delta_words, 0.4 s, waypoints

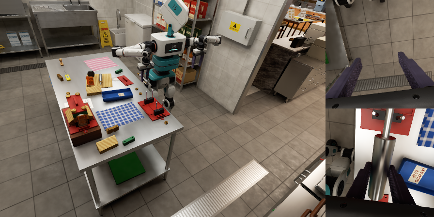R -80 808 1365, -5 99 12, -85 3 -53, 37. L 400 739 1588, 0 100 0, 84 0 55, 80. Base. Camera 1005, 6 63 77, 99 -10 0

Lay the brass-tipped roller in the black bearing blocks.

R up 4 away 1 tipaway 0 close 10 L away 1 tipaway 0 B608500500
